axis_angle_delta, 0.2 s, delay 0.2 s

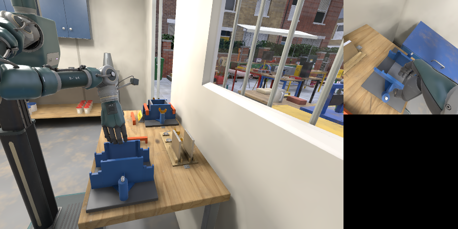R 407 -296 153, 13 29 -95, 13 -95 -27, 41, tips 15 19 125, 21 74 125, 4 75 125, -12 75 121, -27 77 109. Base. Camera 437 -885 478, 24 89 -38, 97 -24 6

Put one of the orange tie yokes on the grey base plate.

position: 0.6 7.5 -0.2; rotation: -0.30 -0.41 0.86 15.6; gripper: 3.0; thumb: 0.0 0.8 -0.1; index: 0.0 -0.5 0.0; middle: 0.0 -0.4 0.0; ring: 0.0 -0.5 0.0; little: 0.0 -0.4 0.0
base: 0.0 0.0 0.0
